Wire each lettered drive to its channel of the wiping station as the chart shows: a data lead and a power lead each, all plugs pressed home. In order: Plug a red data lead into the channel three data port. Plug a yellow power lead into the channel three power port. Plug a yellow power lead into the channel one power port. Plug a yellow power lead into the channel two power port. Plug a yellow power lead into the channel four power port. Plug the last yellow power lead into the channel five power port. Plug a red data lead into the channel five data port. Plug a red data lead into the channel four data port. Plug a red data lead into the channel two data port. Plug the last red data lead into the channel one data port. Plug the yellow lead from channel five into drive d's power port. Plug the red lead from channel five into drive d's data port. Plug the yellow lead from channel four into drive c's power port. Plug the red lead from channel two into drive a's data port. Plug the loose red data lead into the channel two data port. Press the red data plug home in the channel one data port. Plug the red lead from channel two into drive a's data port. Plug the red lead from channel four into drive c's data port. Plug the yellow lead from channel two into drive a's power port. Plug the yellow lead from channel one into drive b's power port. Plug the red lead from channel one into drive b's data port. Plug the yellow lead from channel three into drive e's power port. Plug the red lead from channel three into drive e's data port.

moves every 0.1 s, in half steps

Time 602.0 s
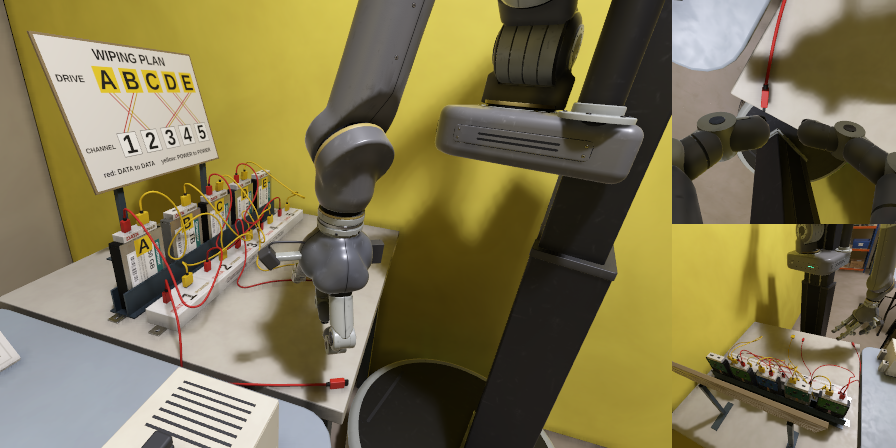C523 R504585349497600507475493597020t500477658i530622659m500521660r470622659e535422358

R517570489499518498500
R510542492498510501500
R505516496
hold
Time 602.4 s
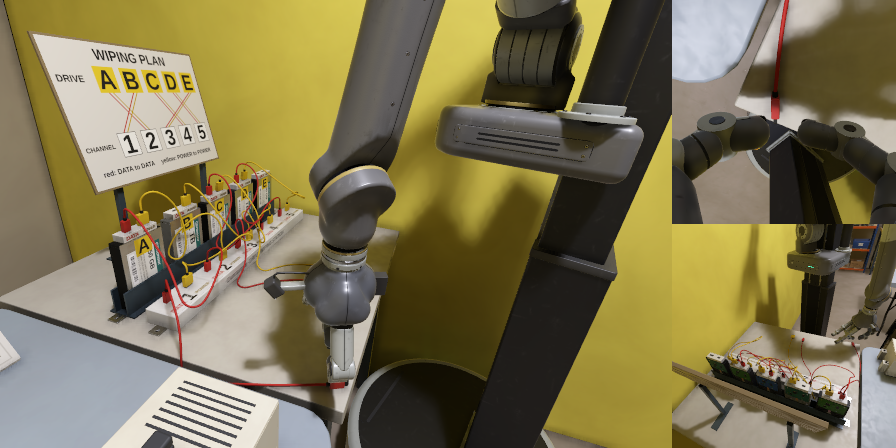C523 R506596347499600507485493599020t500477658i530622659m500521660r470622659e532431353

R501500502
hold
hold
R500500500t500501500i500503497m500499500r500503498
R500506496i500502498m500498499
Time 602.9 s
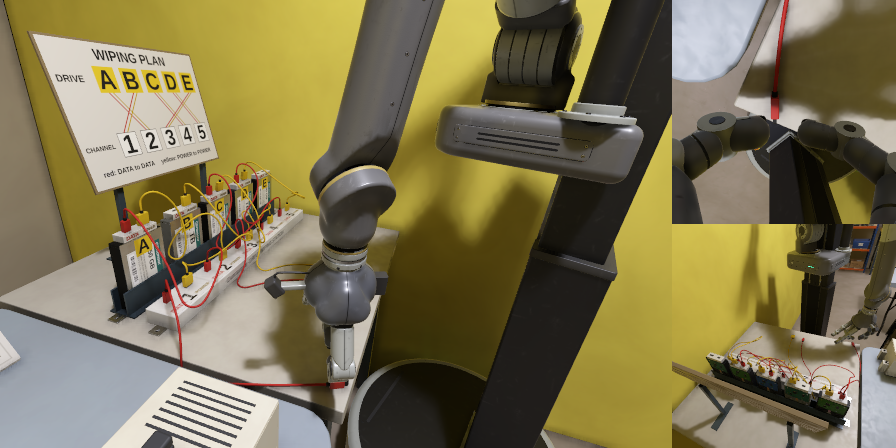C523 R506596347498600506485493599020t500477658i530622659m500521660r470623659e532431353

R502516489t500507497i500500499m500490495r500499500
R505532479499500498500t500502499i500503497m500498499r500501499
R505542474t500507497i500501499m500490496r500496503
R505540479t500501502i500506495m500502503r500502499
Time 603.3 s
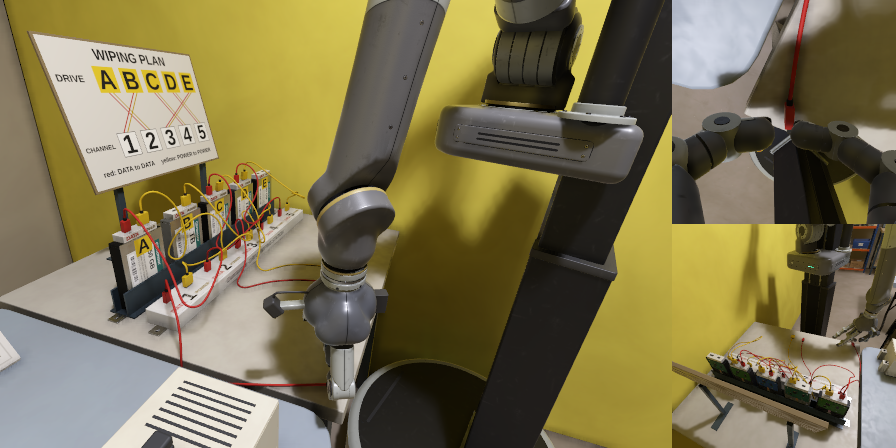C523 R507601344500600506485494599011t500481656i530619662m500515657r470623658e531438350

R503532486t500502500i500504496m500496500r500499501
R502522495t500499502i500505496m500504503r500502498
R501516502t500499501i500504496m500503502r500501499
R498506505r500503497
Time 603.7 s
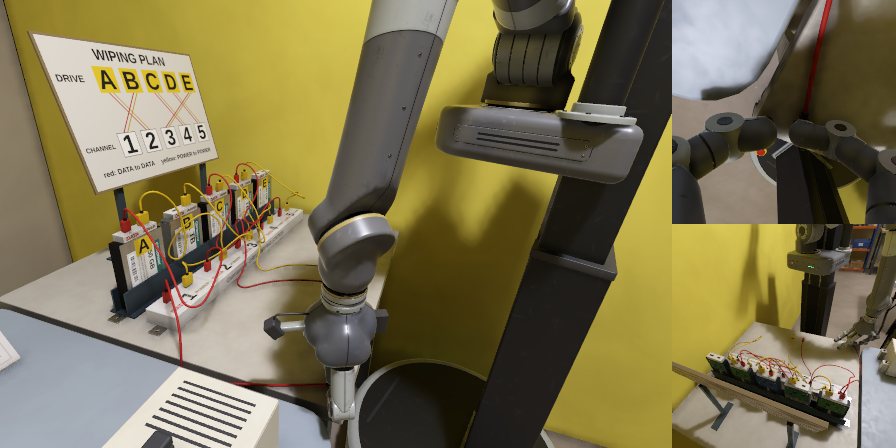C523 R508608342499600506485494599009t500482657i530621660m500514659r470621661e530443348

R499500509501500502500
R498500511503500501500i500503497m500503502r500504496
R498500511m500503502
R499502513m500503502
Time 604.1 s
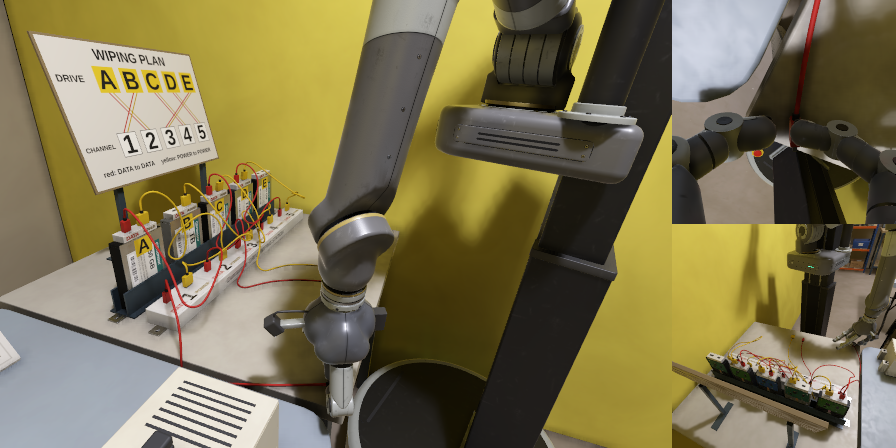C523 R507608344499600507485493599010t500482658i530621661m500515659r470621661e530443348

R499504513502500499500i500503497m500503502
R498506511m500504502
R500508511503500501500m500504503
R500510511i500503497
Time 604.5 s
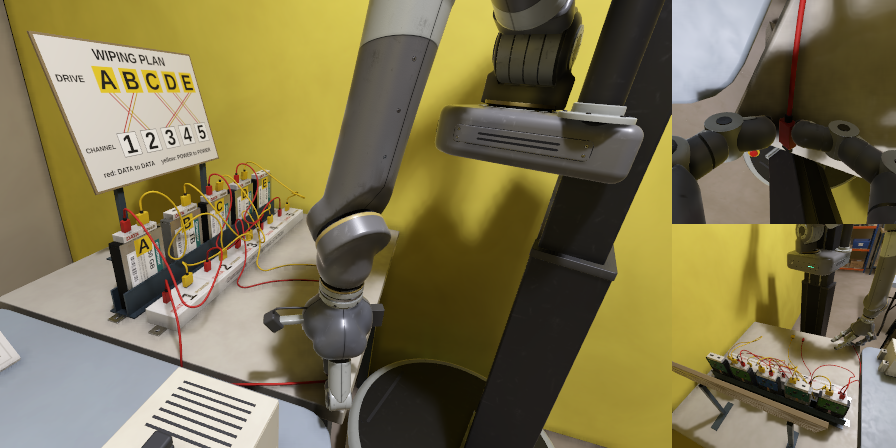C523 R507608347499600509485491598012t500482658i530619662m500517659r470621660e530443348

R499512509m500502503
R497506510i500503497m500499500
R498500511i500503497m500498499
R498500511496500500500i500503497
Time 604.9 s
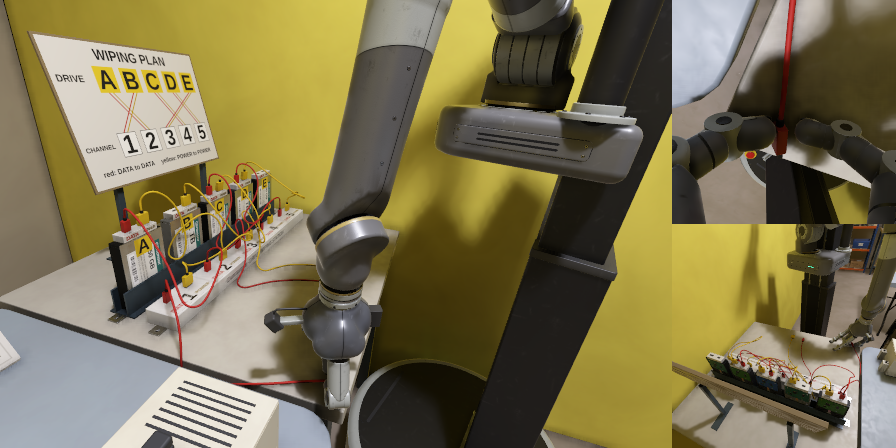C523 R506610348499600509485491598014t500482658i530617663m500519662r470621660e528445349

R497502508493500498500
Ri500505496m500499499
hold
hold
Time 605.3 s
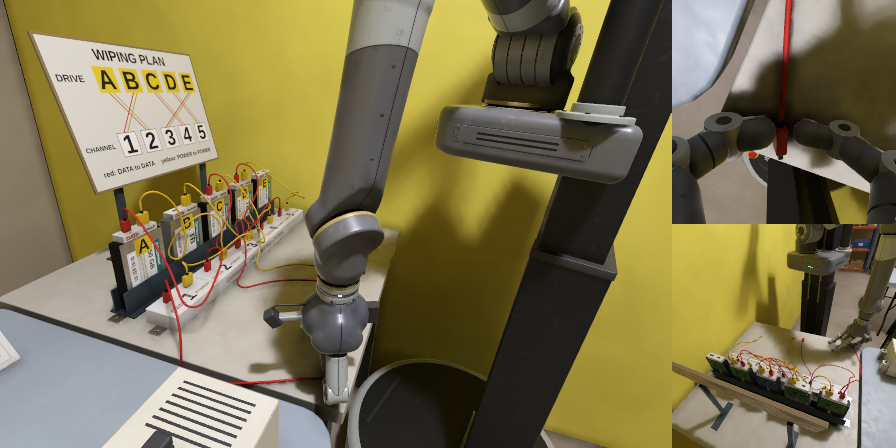C523 R506610350499600506485494599012t500481658i530619662m500517660r470621660e525444352

Ri500505496
Ri500505496
hold
hold
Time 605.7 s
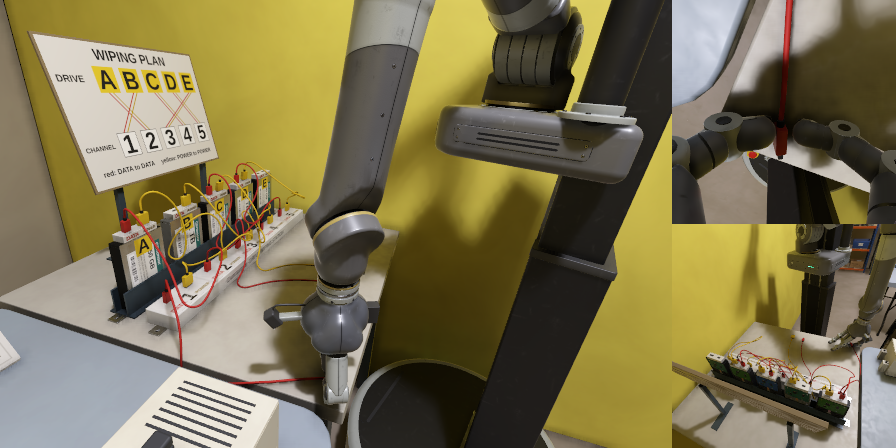C523 R506610350499600506485494599012t500481658i530623658m500517660r470621660e525444352

Ri500502498
R501498502
R501496502
R500490500
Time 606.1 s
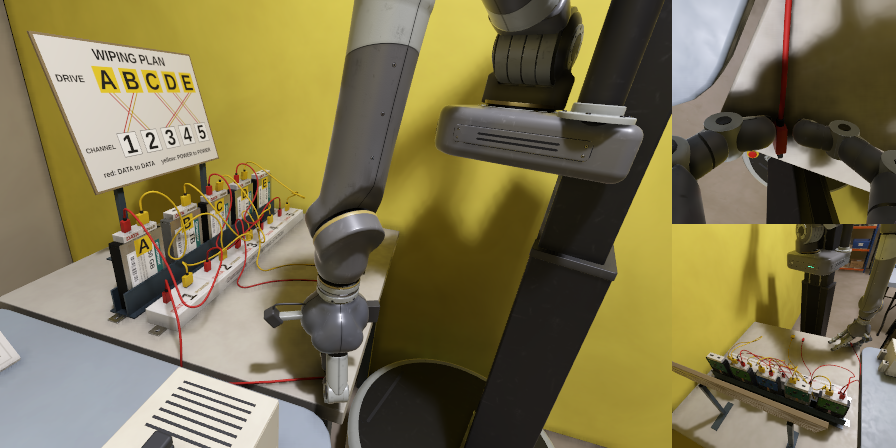C523 R506610350499600506485494599012t500481658i530623659m500517660r470621660e525444352

R500482500
R502476499i500502498r500504496
R503478490t500502499i500501499m500496498r500503497
R503484480t500502500i500502498m500498500r500504496
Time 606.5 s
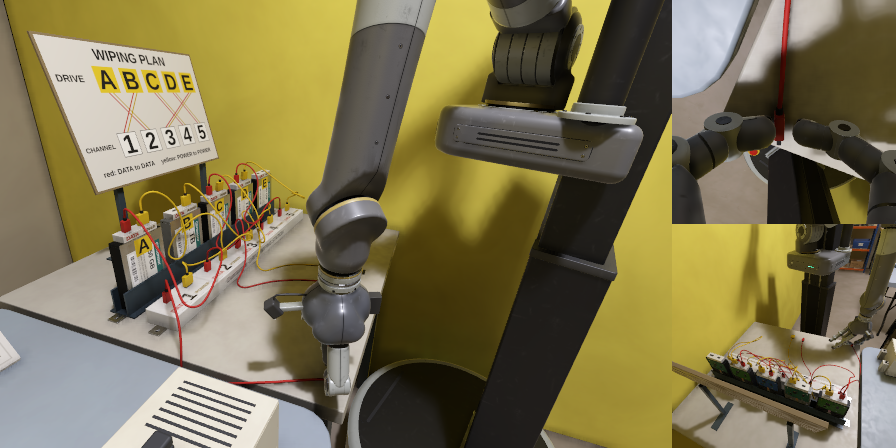C523 R506605349499600506485494599011t500482658i530622659m500516660r470620661e527440353

R504490477t500503498i500501499m500495498r500503497
R504494481t500499500i500503497m500501501r500505496
Rt500502499i500501499m500496499r500503497
Rt500500501i500504496m500501501r500505496
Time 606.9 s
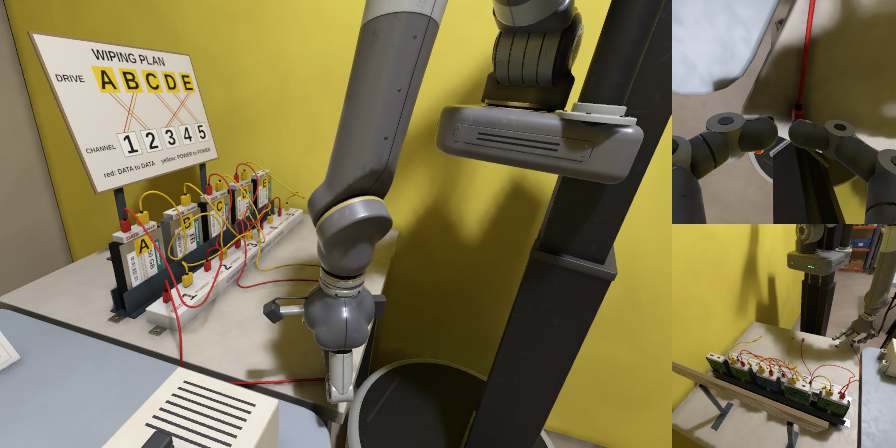C523 R507604345499600506485494599007t500483657i530622660m500514659r470621661e529439351

Rm500501501r500505496
hold
Ri500505496r500503497
Rr500501499
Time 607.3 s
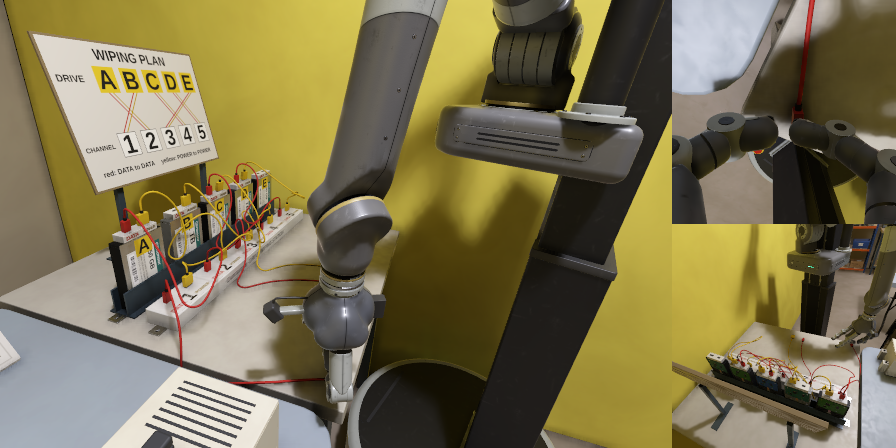C523 R507604345499600506485494599008t500483658i530622659m500514660r470625657e529439351

R500500500i500503497
R502506499
R503514497500498500500
R503518497
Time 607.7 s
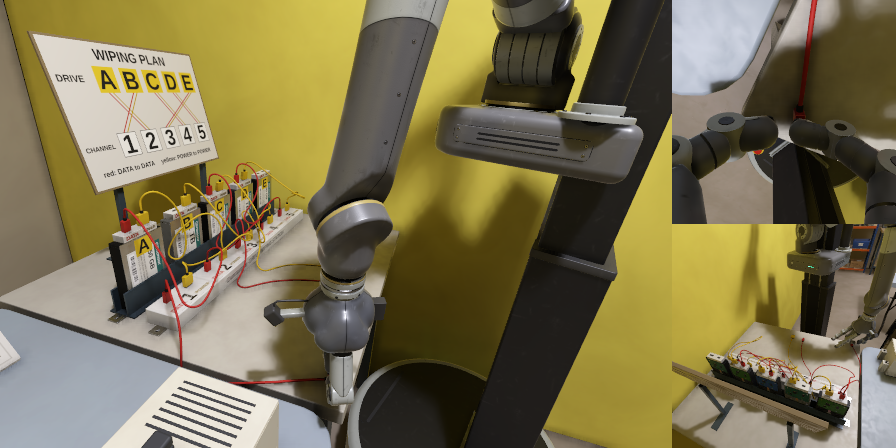C523 R507605345499600506484494599008t500483658i530625656m500514660r470625657e529440350

R502518499500498500500
R500510504
R498504507
R499502509501500502500
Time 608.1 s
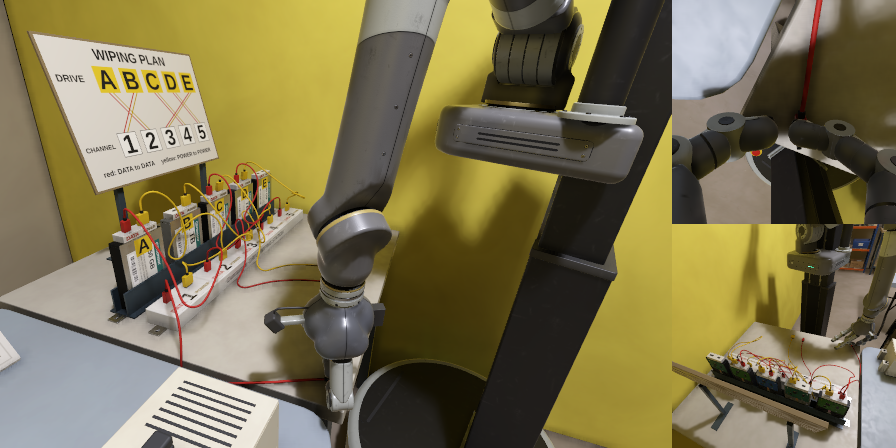C523 R507608345499600506483494598007t500483658i530625656m500513659r470625657e528442350

R499500509503500501500
R500500511m500503502
R498500511
R498502511m500503502
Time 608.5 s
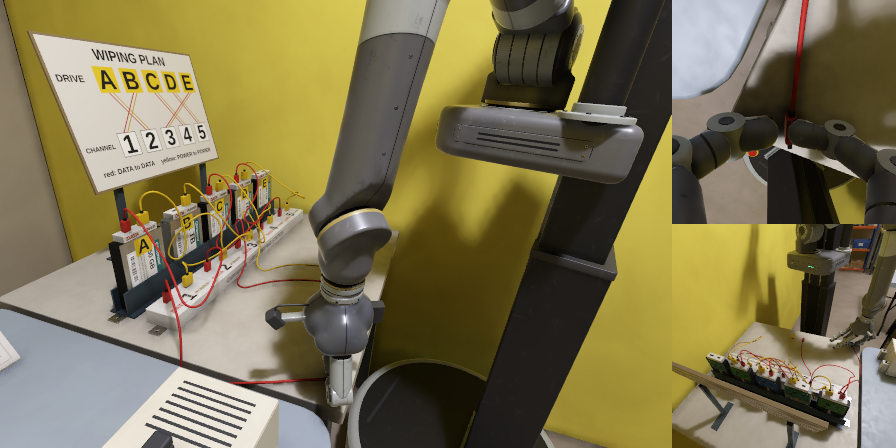C523 R507608347499600507483493598007t500483658i530625656m500513659r470625657e528442350

R499504509502500499500
R499506509
R498508507503500501500m500503503
R498510507m500503503
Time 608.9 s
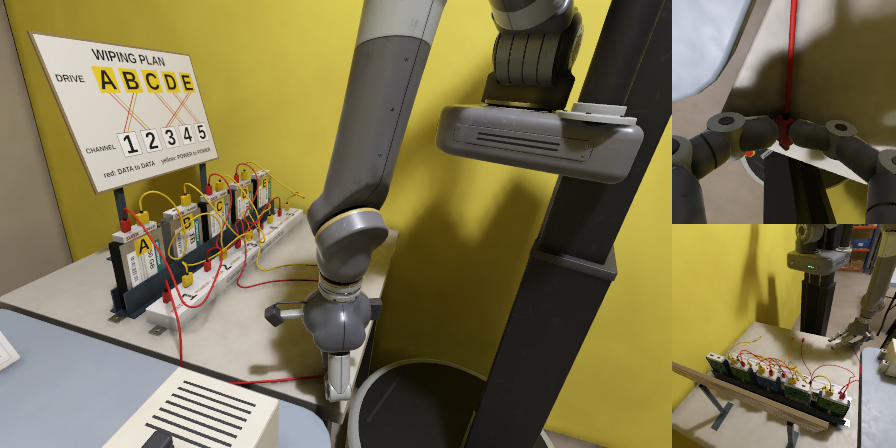C523 R506608350499600509484491598009t500483658i530625656m500515660r470625657e528443350

R500510504
R500506506m500499499
R500502504m500498499
Rm500498499
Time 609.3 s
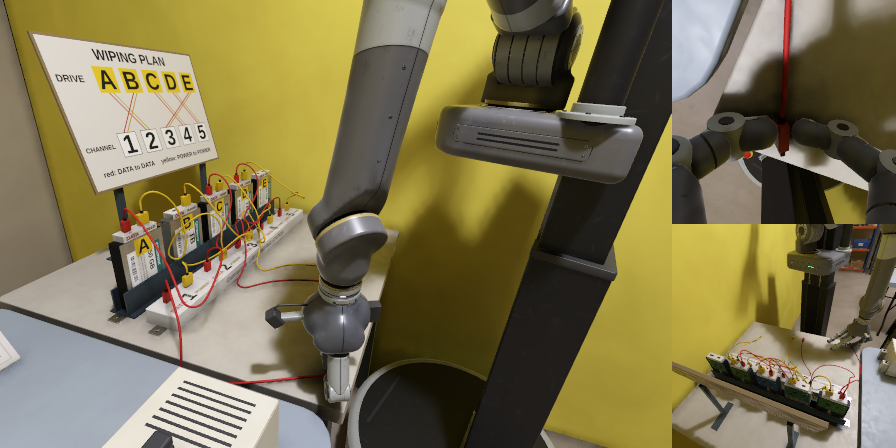C523 R506610351499600509484491598009t500483658i530625656m500516661r470625657e527444350

hold
hold
hold
Rt500496500m500504500
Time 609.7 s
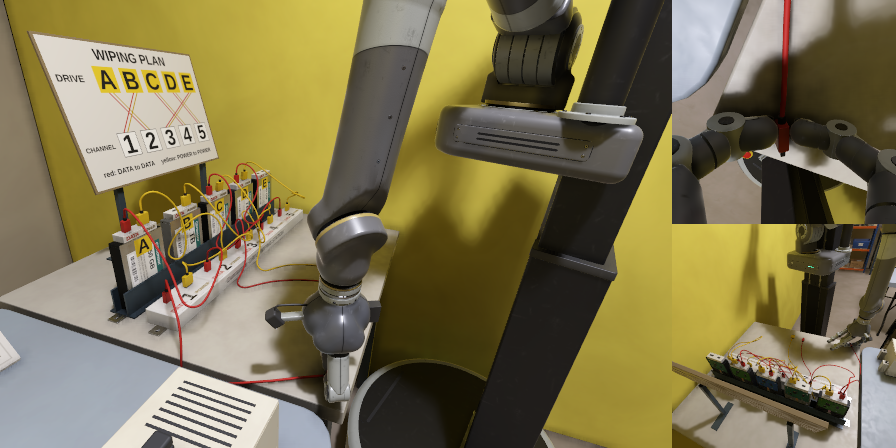C523 R506610351498600509484491598009t500483658i530625656m500515661r470625657e527444350

Rt500494500m500506500
hold
hold
Rt500498500
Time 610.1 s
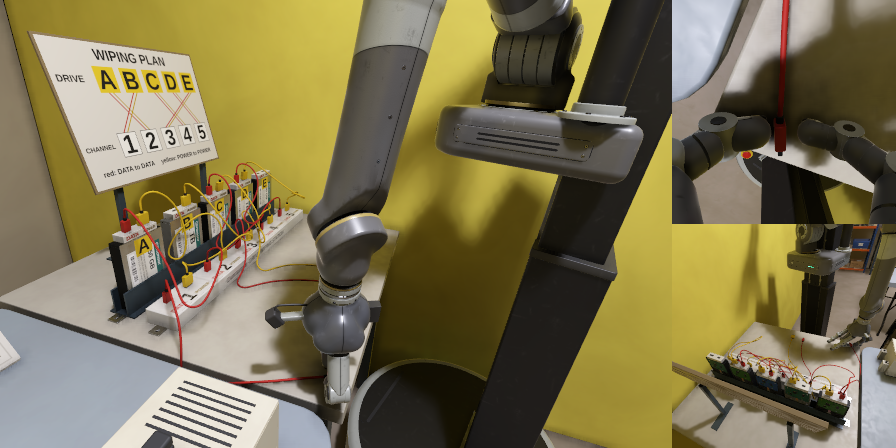C523 R506610351498600509484491598019t500478658i530625656m500520661r470625657e527444350

hold
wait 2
R501496502500498500500
R500492504497498499500
R498490507496498500500
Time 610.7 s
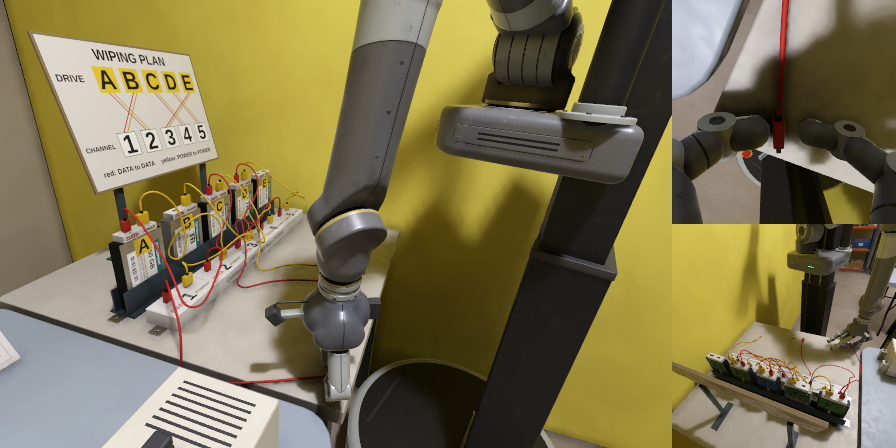C523 R506609351499600508482492598021t500477658i530625656m500521661r470625657e527443351

R500492511496498500500
R500494511
R496496512
R498498516
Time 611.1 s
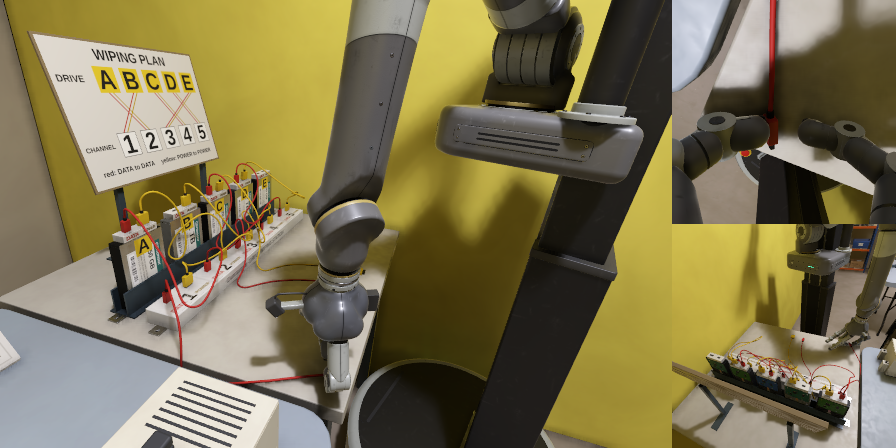C523 R506608354499600506482494598021t500477658i530625656m500521661r470625657e524441354

R498500516
R498502516
R498504516
R498504511
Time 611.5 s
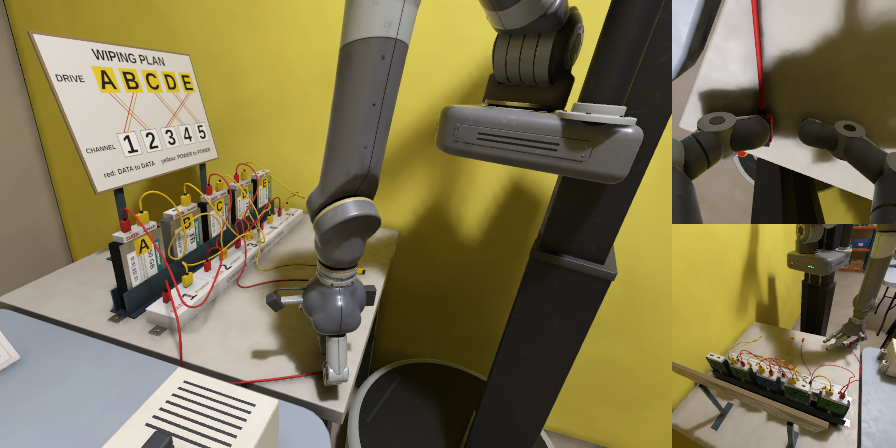C523 R505608357499600506482494598021t500477658i530625656m500521661r470625657e522441357

R498502507
hold
hold
hold
hold
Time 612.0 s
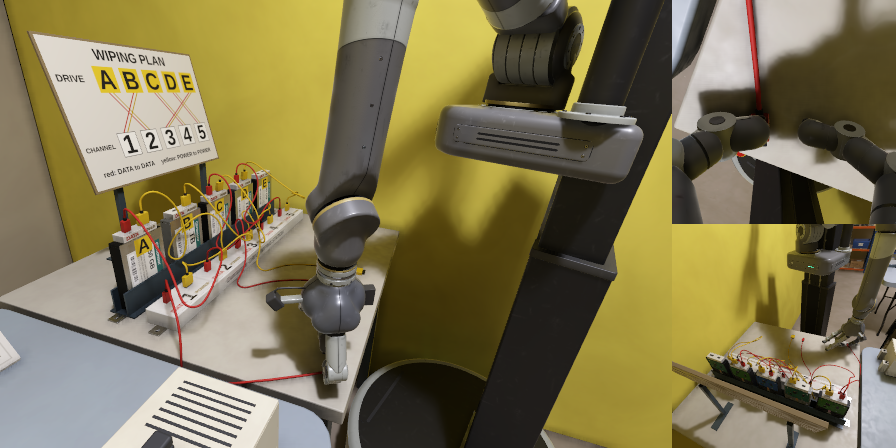C523 R505608358499600506482494598021t500477658i530625656m500521661r470625657e521442357

R500500496
R499500492
R499500487
R500502483
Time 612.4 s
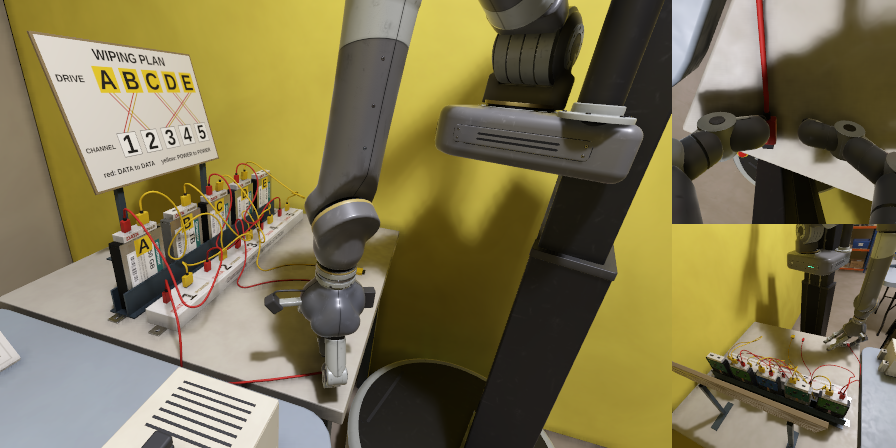C523 R505608355499600506482494598021t500477658i530625656m500521661r470625657e522442356

R501504485
R501506491
R500508496
R499508498
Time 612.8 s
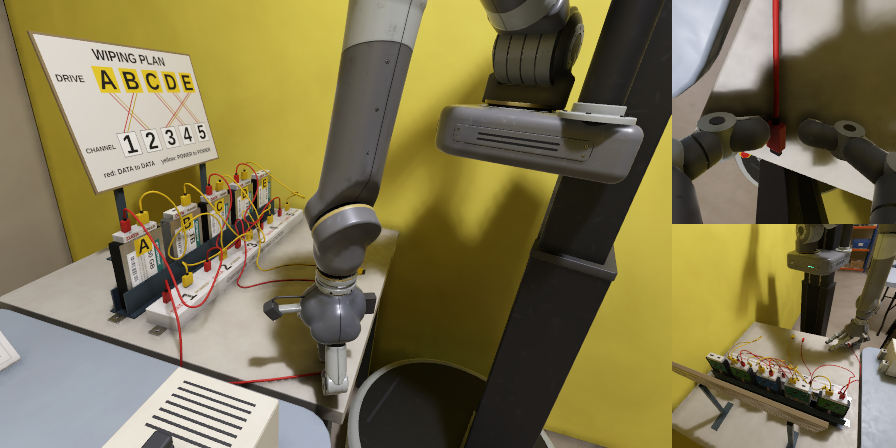C523 R505609353499600506481494598020t500477657i530625656m500521661r470625657e523443354

hold
R501502502
hold
hold
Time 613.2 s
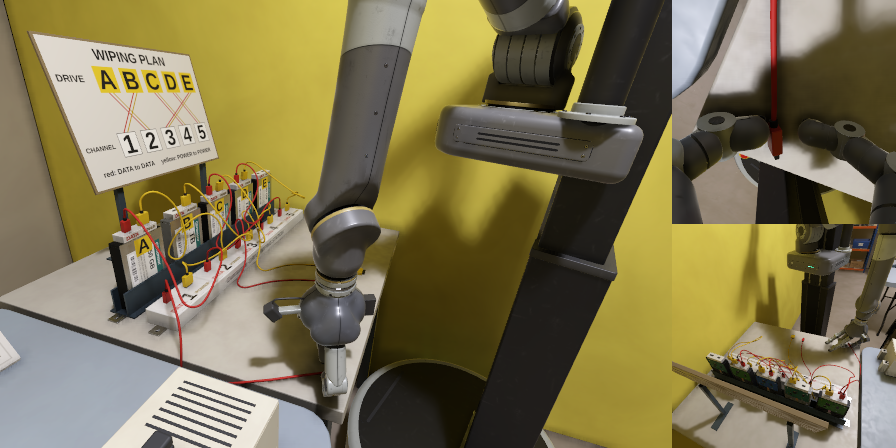C523 R505610353499600506482494598021t500477658i530625656m500521661r470625657e523444354

hold
R500498500
R501494502500498500500
R503488501
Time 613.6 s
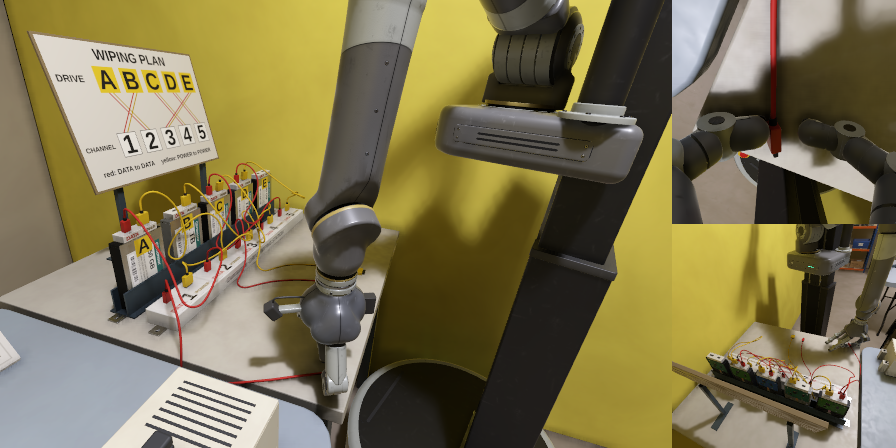C523 R505609354499600506481494598021t500477658i530625656m500521661r470625657e523443354

R503486501500498500500t500505500m500495499
R501492497t500506500m500494499
R500498496
R500500496t500504500m500495500
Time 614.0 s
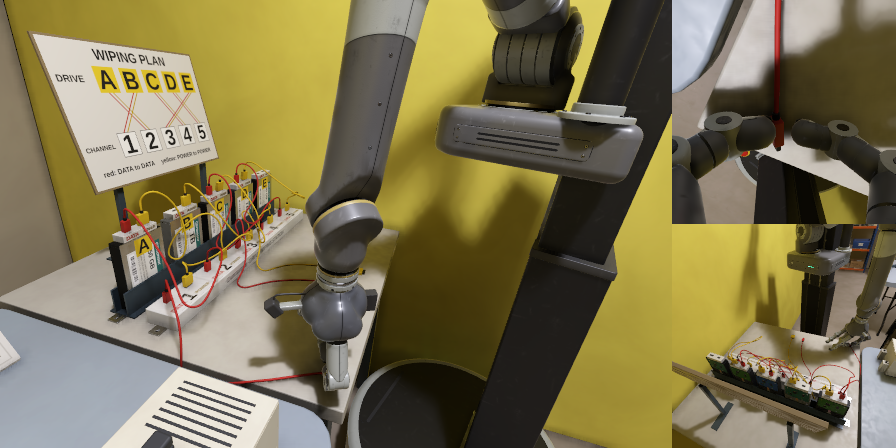C523 R505608353499600506480494598010t500482658i530625656m500515660r470625657e524441354

R502500495t500503500
R501500497t500503500
R499500503t500502498i500498502m500495497r500498502
R497500510t500502500i500500501m500499500r500499500
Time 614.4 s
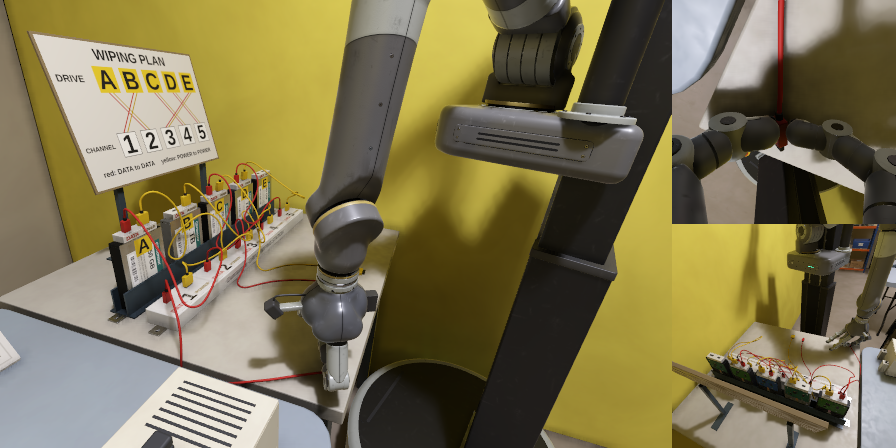C523 R505608353499600506480494598003t500485657i530625657m500511659r470624657e524442354

R497500514t500502499i500498502m500496499r500498502
R499502513t500501501i500500499m500502502r500501499
R498504511m500502501
R500504504i500503497
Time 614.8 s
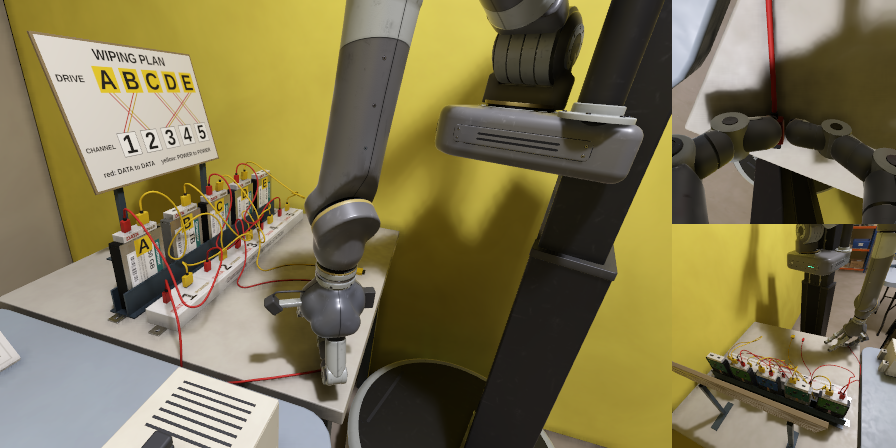C523 R505608356499600506480494598003t500486658i530621661m500512660r470623659e522442356

R502504495i500503497r500502498
Ri500503497
Rt500499500i500503497
Ri500503497
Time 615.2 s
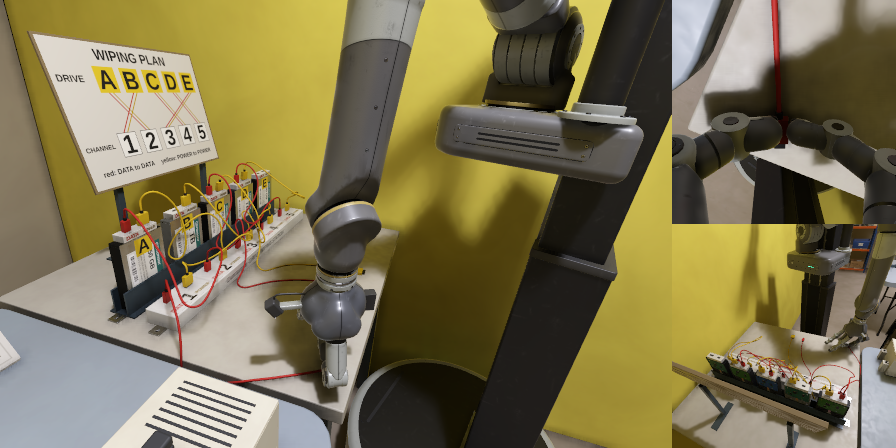C523 R505609355499600506480494598003t500486658i530619662m500512660r470622659e523442355

Ri500503497
R500500500
R499500498i500503497
R501502497i500503497
